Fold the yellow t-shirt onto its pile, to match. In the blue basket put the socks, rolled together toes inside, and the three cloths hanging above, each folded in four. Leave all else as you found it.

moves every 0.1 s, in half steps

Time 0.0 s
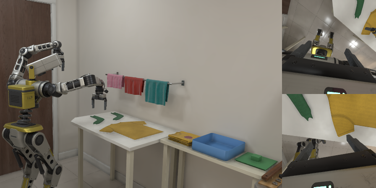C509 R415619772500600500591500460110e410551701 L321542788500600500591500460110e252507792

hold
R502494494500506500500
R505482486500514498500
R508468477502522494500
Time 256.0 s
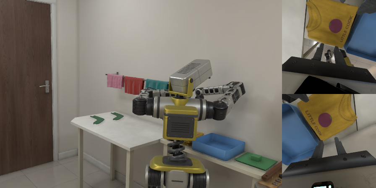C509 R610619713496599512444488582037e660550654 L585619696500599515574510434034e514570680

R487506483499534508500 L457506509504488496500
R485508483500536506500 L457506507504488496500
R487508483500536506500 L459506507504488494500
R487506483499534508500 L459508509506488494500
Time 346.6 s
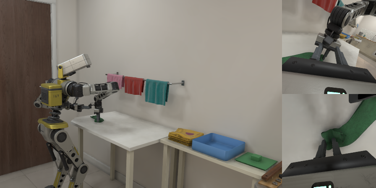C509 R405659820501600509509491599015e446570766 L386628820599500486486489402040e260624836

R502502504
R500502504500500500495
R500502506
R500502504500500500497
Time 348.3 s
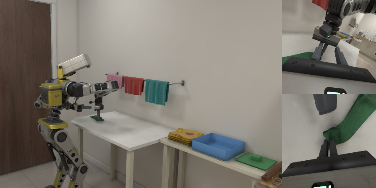C509 R405651823501600506509494599007e445567767 L386628820599500486486489402040e260624836

R496438502494502502500
R494438500494504502500e496462496
R492438497
R492440497496504500500
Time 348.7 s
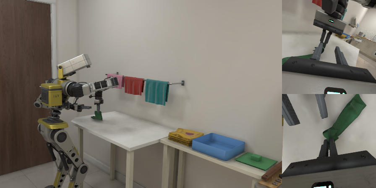C509 R404637823500600502511498599007e444559766 L386628820599500486486489402040e260624836

R492442493494504500500
R487444489496504502500
R479448482
R481460483500502500500
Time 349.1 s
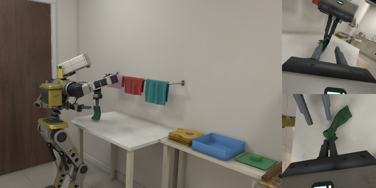C509 R401625820500600500514500599007e443554764 L386628820599500486486489402040e260624836

R485474485e494476496
R493488491
R498496498
hold
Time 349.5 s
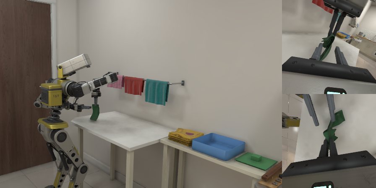C509 R399622818500600500514500599007e443550763 L386628820599500486486489402040e260624836

hold
hold
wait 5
L500500500500500500533
hold
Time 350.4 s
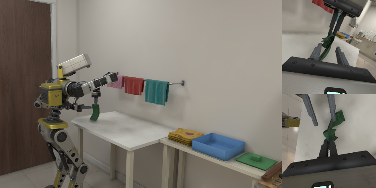C509 R399622818500600500514500599007e443551763 L386628820599500486486489402061e260624836

hold
hold
R498500500
R490500499
R480502499500502500500
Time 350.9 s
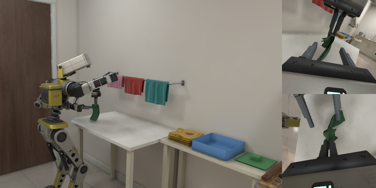C509 R398622818500600500514500599007e443550764 L386628820599500486486489402073e260624836

R468504500
R460504501
R456504503
R456502503
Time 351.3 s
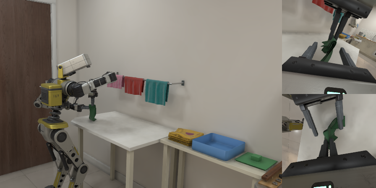C509 R390623818500600500515500599007e439550768 L386628820599500486486489402073e260624836

R456502505
R457502507
R465502507
R475500506
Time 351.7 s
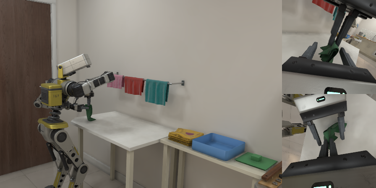C509 R382623820500600500515500599007e435550774 L386628820599500486486489402073e260624836

R488500503
hold
hold
R500500500
hold
L500500500500500500481
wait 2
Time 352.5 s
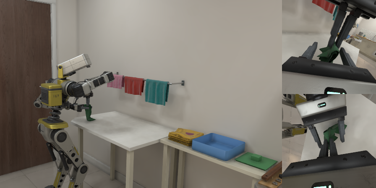C509 R380623820500600500515500599007e434550775 L386628820599500486486489402073e260624836

hold
hold
hold
L500500500500500500483
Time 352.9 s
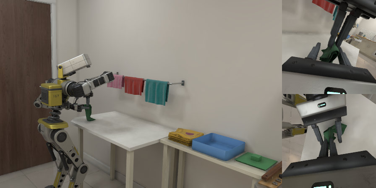C509 R380623820500600500515500599007e434550775 L386628820599500486486489402054e260624836

hold
L500500500500500500490
L500500500500500500490
L500500500500500500493
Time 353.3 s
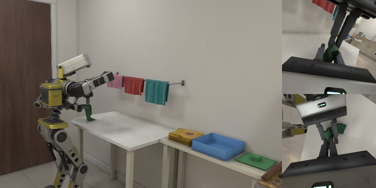C509 R380623820500600500515500599007e434550775 L386628820599500486486489402027e260624836

hold
hold
hold
L500500500500500500490
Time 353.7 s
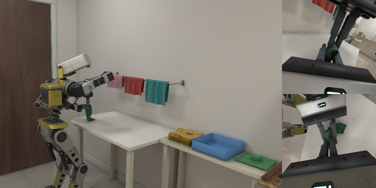C509 R380623820500600500515500599007e434550775 L386628820599500486486489402020e260624836

L500500500500500500490
L500500502502500500497
hold
L500500504500500500500
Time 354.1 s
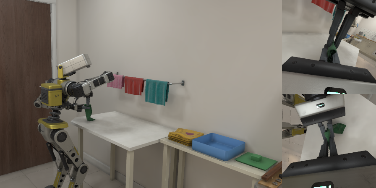C509 R380623820500600500515500599007e434550775 L386628820599500485485490402009e260624836

L502500504500500500495
L502500504500500500495
hold
L500502504
hold
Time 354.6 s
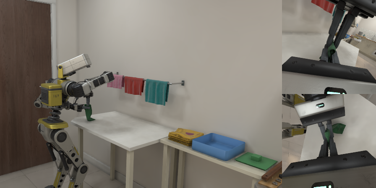C509 R380623821500600501515499599007e434550775 L386628820599500485485490402007e260624836

hold
hold
hold
R500500500500500500500
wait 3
R500500500500500500500
hold
hold
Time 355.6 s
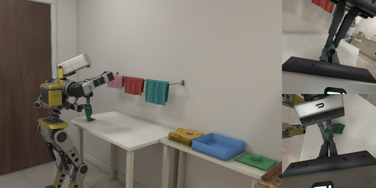C509 R380623821500600502515498599007e434550775 L386628820599500485485490402007e260624837

hold
R498500494496500500515
R499500492494498500529
R498498494
R504492498498500500508
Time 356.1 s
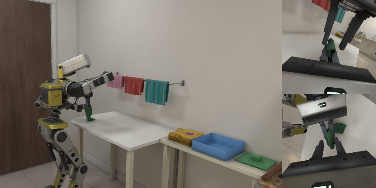C509 R380623820500600499514501599036e433551775 L386628820599500485485490402007e260624837

R522482496500500500500
R547474493500500502510
R573478489501500508500
R593486489503500516507
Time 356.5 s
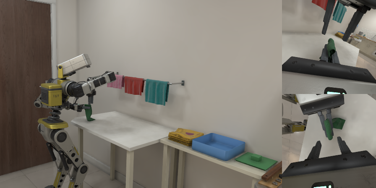C509 R389619819498600500514501599054e440550768 L386628820599500485485490402007e260624837

R601494487504500524500e565532411
R601502489504500530506e557540410
R603512492504500532500
R599518491506500533503
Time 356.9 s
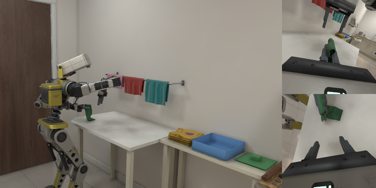C509 R411619817477597502514501599067e452559749 L386628820599500485485490402007e260624837

R581518494504500526500
R556516496503500518500
R528508500
R510504499
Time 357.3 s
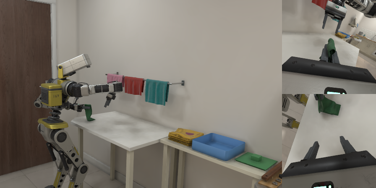C509 R424622816463593505514501599070e455567742 L386628820599500485485490402007e260624837

hold
hold
L500500500480500503500
L500500500460500505500
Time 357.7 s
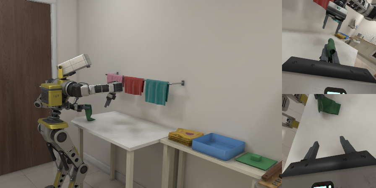C509 R424622816463593505514501599070e455567742 L386628820599500485486480403007e260624837

L500500500437500509500
L500500500423500512500
L500498500415500514500
L500500500413500514500
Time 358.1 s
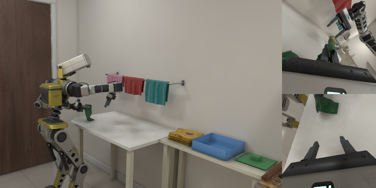C509 R424622816463593505514501599070e455567742 L386628820599500485490430430007e260624836

L500500500415500512500
L500500500415500512500
L500500500415500514500
L500500500415500514500
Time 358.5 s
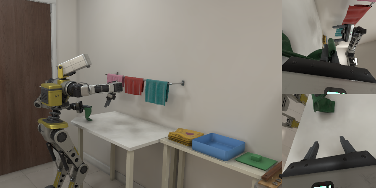C509 R424622816463593505514501599070e455566742 L386628820599500485498401485007e260624836

L500500500415500512500
L500500500413500512500
L500500500413500514500
L500500500415500514500e496514472
